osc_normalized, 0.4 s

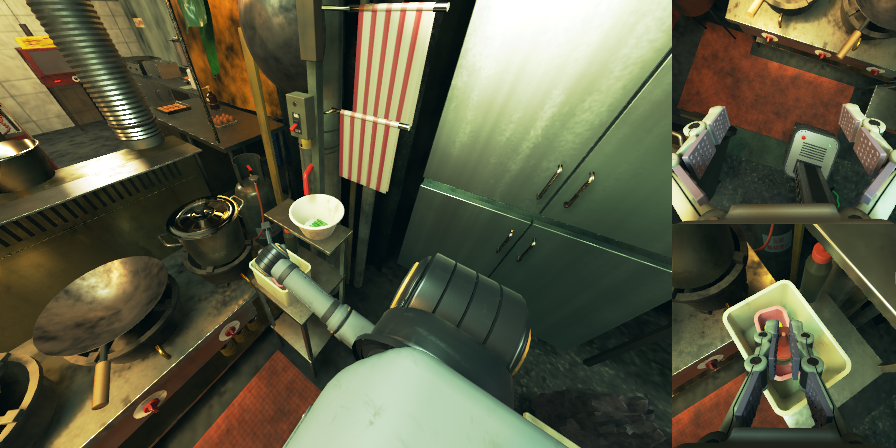R 570 -339 231, 61 -41 -68, -56 -83 0, 10. L 424 345 545, 41 15 -90, 31 -95 -2, 106. Camera 102 -66 823, 44 -59 -68, -80 -60 0

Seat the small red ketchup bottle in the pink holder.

[0.002, -0.003, -0.223, 0.000, 0.000, 0.000, 0.99, 0.000, 0.000, 0.000, 0.000, 0.000, 0.000, -1.00]
